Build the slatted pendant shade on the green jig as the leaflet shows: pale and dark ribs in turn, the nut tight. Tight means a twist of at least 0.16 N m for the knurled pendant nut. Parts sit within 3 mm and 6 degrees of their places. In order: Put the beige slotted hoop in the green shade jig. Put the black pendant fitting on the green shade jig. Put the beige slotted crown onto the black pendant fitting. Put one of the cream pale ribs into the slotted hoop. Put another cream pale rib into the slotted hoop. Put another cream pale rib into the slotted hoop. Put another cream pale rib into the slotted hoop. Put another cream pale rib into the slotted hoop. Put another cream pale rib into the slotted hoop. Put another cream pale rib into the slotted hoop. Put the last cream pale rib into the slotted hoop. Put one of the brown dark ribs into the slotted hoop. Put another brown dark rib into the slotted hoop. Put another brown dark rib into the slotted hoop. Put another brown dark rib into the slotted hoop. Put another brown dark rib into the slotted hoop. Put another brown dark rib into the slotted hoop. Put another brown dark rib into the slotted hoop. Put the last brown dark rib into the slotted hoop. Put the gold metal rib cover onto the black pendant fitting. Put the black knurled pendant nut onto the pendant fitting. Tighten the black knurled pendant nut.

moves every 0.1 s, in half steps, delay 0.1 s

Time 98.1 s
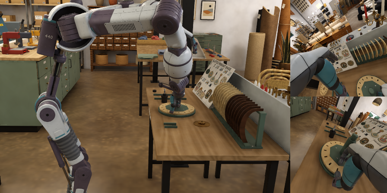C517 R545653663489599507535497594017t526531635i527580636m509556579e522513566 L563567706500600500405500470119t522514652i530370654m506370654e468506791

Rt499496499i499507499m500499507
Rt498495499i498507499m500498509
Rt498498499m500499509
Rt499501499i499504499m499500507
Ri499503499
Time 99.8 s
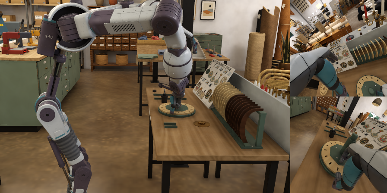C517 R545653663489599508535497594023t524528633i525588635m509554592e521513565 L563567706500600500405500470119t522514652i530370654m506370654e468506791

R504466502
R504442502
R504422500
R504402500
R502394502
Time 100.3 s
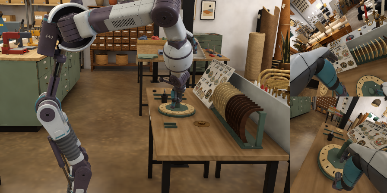C517 R546639662489599508535496594024t524528633i525590635m509554592e518497566 L564567706500600500405500470119t521514652i530370654m506370654e468506791

R500394502i500498500
R500400500
R500422500
R500450500i500499500
R498478498
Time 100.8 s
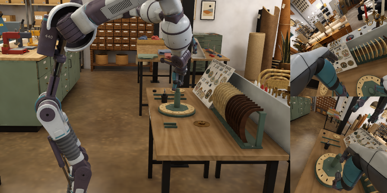C517 R546615663489599508535496594023t524528633i525589635m509554592e511474571 L563567706500600500405500470119t521514652i530370654m506370654e468506791

R500492500
hold
hold
hold
B500502498
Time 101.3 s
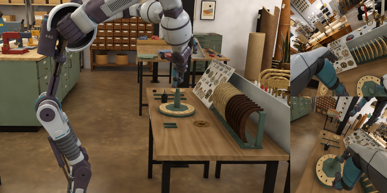C517 R546613663489599507535497594023t524528633i525588635m509554592e511473572 L564567706500600500405500470119t522514652i530370654m506370654e468506791

B500505495
B499510491
B499514488
B499518484
B499521481
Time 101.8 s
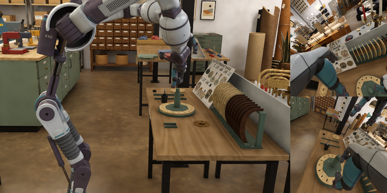C517 R545614662489599508538497593023t524528633i525588635m509554592e506473573 L563567705500600500404500473119t521514652i530370654m506370654e471506794

B499524478
B499527475
B498531472
B498533470
B499535468
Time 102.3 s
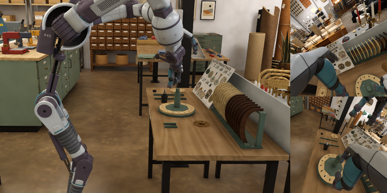C517 R540614661490599509546497589023t524528633i525588635m509554592e492473577 L562567702500600500402500482119t522514652i530370654m506370654e478506799

B499537466
B498538465
B498539464
B499539464
B499539464
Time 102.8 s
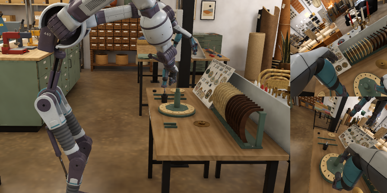C517 R534614661491599510556497583023t524528633i525588635m509554592e478473582 L561567700500600500400500493119t522514652i530370654m506370654e487506804

B499539464
B498539465
B498538466
B498536467
B499534469
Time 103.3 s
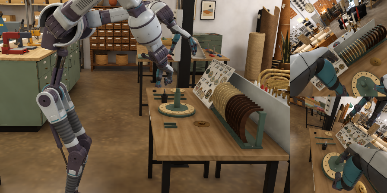C517 R526613662492599511567497574023t524528633i525588635m509554592e458473592 L558567696500600500400500507119t522514652i530370654m506370654e501506811

B499531471
B499528474
B499526476
B499523479
B499519482
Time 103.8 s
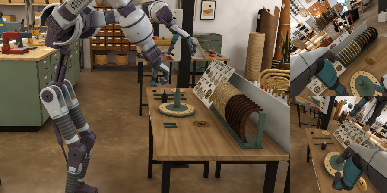C517 R521614663493599512574497567023t524528633i525588635m509554592e447473600 L556567694500600500401500517119t522514652i530370654m506370654e511506813

B499515486
B499511490
B499507493
B500504497
hold
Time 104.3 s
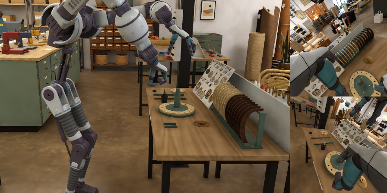C517 R518613664494599512577497564023t524528633i525588635m509554592e443473603 L555567693500600500402500521119t522514652i530370654m506370654e514506814

hold
hold
hold
hold
hold
Li501500500m501500500
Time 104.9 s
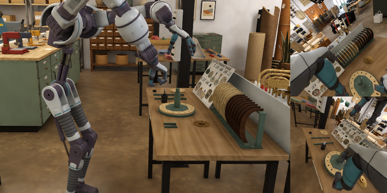C517 R519613664494599512577497564023t524528633i525588635m509554592e443473603 L555567693500600500402500521119t522514652i530370654m506370654e514506814

Li503500500m502500500
Li503500500m503500500
hold
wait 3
R493494490 L491530518t500499500i501504501m500501500
R485484479 L482560539t500496501i501507501m500505500
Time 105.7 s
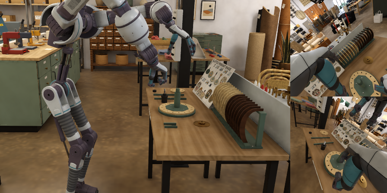C517 R519613664494599512577497564023t524528633i525588635m509554592e443473603 L555567693500600500402500521119t521514652i533371654m509370654e514506814

R468472460 L473582557t500493501i500510501m500508500e492538551
R457458446 L470580560t500491501i500510500m500510500e489536557
R446450433e428450487 L467584564t500490501i500510500m500510500e485540559
R442448426e422452488 L467586562t500490500i500510500m500510500e485544559
R444448425e417454486 L468586561501502502500t500489500i500510500m500511500e483544558
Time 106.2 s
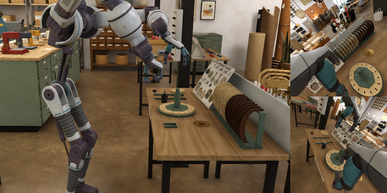C517 R510605652495599512577496564023t524528633i525588635m509554592e430465599 L549586707500600500402500521099t522503653i534386655m509381654e512516827

R444450425e417458491 L469588563t500490500i500510500m500511500e481546555
R446448424e418456497 L471586562t499490500i500503500m500511500e478544554
R445448427e418464497 L470588560t500497500i500504500m500505500e478544549
R446450429e421468500 L474592554500500500500t500498500m500504500e479546542
R448454434 L478592545t500497500e482548534
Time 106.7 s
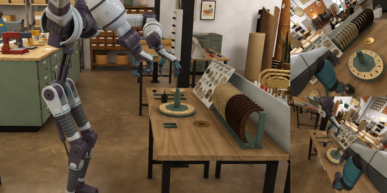C517 R495592633495599513577496564023t524528633i525588635m509554592e406455595 L541610723500600500402500522071t521488654i534397655m509397654e507528842

R463466449 L483584533e487544522
R477480469 L488570524t500499500i500501500e491536513
R492492484 L495540512t500494500i500504500m500504500
L500514504t500501500i500500499m501500500
Lt500499500i500499500m500499500
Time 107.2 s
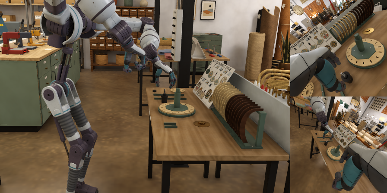C517 R486584622494599512577496564023t524528633i525588635m509554592e394451596 L537629731500600500402500522065t521485654i533400655m509400655e503538847

Lt500501500
hold
R500498500
hold
hold
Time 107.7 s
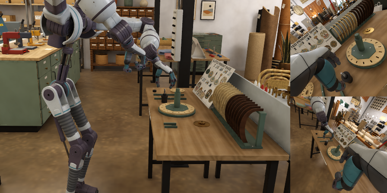C517 R486584622494599512577497564023t524528633i525588635m509554592e395450597 L537629731500600500402500522065t521485654i534399655m509399654e503538847

L504514498
L505532497
L504550498
L504558498e502528490
L502562499e503528487
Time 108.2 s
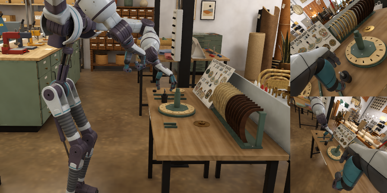C517 R486584622494599512577497564023t524528633i525588635m509554592e395450597 L537636731500600500402500522065t521485654i534399655m509399654e504543845

L502560499e501530488
L498558501e500532491
L500546500
L500530500
L500514500
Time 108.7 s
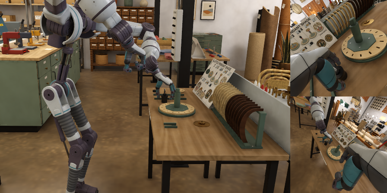C517 R486584622494599512577497564023t524528633i525588635m509554592e395450597 L538651731500600500402500522065t521485654i534399655m509399654e504550843

hold
hold
hold
Lt500498500i500502500m500502500
Lt500495500i500505500m500505500
hold
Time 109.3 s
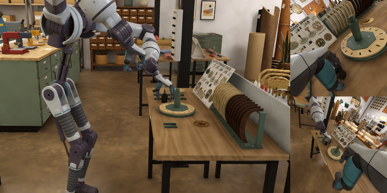C517 R486584622494599512577497564023t524528633i525588635m509554592e395450597 L538652731500600500402500522063t521484654i534401655m509400655e504550843

Lt500495500i500505500m500505500
Lt500496500i500506500m500505500
Lt500496500i500506500m500505500
Lt500496500i500506500m500505500
Lt500495500i500506500m500505500
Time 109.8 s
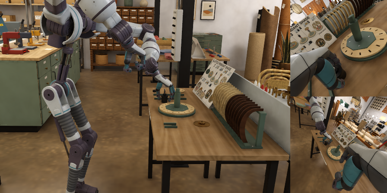C517 R486584622494599512577497564023t524528633i525588635m509554592e395450597 L538652731500600500402500522049t522478654i534409655m509408654e504550843

Lt500495500i500506500m500505500
Lt500495500i500506500m500505500
Lt500495500i500506500m500505500
Lt500499500i500503500m500505500
Li500501499m500505500
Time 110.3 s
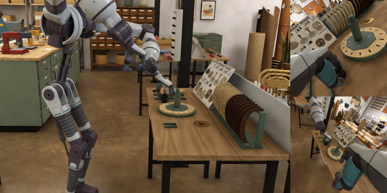C517 R486584622494599512577497564023t524528633i525588635m509554592e395450597 L538652731500600500402500522035t522472654i534417655m509416654e504550843

Lm500505500
Lt500494499i500504499m500501499
Lt501487497i499507499m500502498
Lt501483497i499508499m500504498
Lt501485497i499508498m500505498
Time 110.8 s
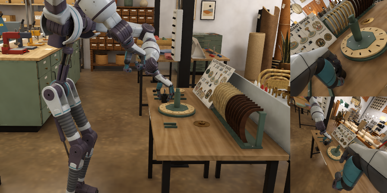C517 R486584622494599512577497564023t524528633i525588635m509554592e395450597 L538652731500600500402500522032t521471653i534418655m509419654e504550843

Lm500506498
Li499509498
Lt502485497
hold
L500496500
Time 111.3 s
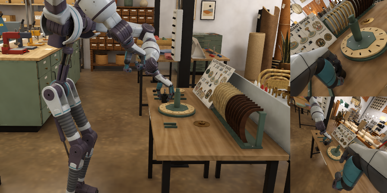C517 R486584622494599512577497564023t524528633i525588635m509554592e395450597 L538652731500600500402500522031t521470653i534418655m509419654e504550843

L500490500
L500480500
L501472497
L503456489e507472496
L509442478t502483496i498510497m500507497e512464487
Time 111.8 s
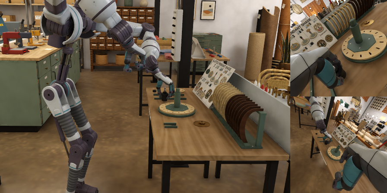C517 R486584622494599512577497564023t524528633i525588635m509554592e395450597 L538646730500600500402500522031t521470653i534418655m509419654e504547843

L515424459t503481496i498511497m500508497e519458475
L517416446e526456462
L521414435e529456451
L524416429e527458443
L528418423e527460434
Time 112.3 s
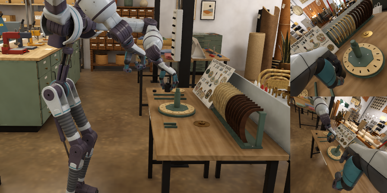C517 R486584622494599512577497564023t524528633i525588635m509554592e395450597 L543624715500600500402500522031t522470654i534419655m509419654e510536833

L528428418e526464428
L525440417e525472426
L528448418e521476426
L526472424e519490427
L524490429e515498432
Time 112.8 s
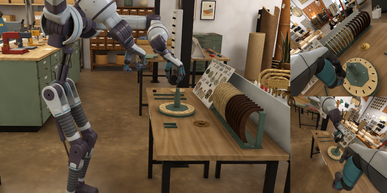C517 R486584622494599512577497564023t524528633i525588635m509554592e395450597 L549610696499600500402499522031t522470654i534419655m509419654e516530817

L518504443
L516506461
L507508483
hold
L501498502
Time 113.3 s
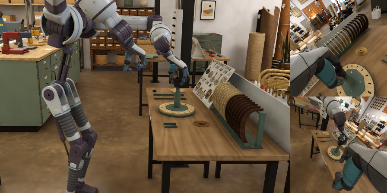C517 R486584622494599512577497564023t524528633i525588635m509554592e395450597 L553611685500600500402500522031t522470654i534419655m509419654e518531804

hold
hold
hold
hold
hold
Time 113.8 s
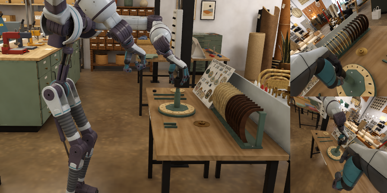C517 R486584622494599512577497564023t524528633i525588635m509554592e395450597 L553611685500600500402500522031t522470654i534419655m509419654e518531805

hold
L502502499
L504508498
L504512500499500498500
L504514500
L503512501
L502510499
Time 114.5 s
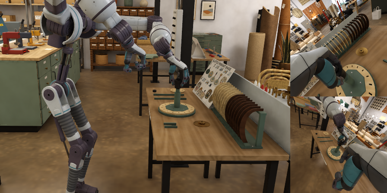C517 R486584622494599512577497564023t524528633i525588635m509554592e395450597 L554613685501600500402501522031t522470654i534419655m509419654e518532804

L500506500
L500504500
hold
hold
L500504500500504500500t504481495m499507498
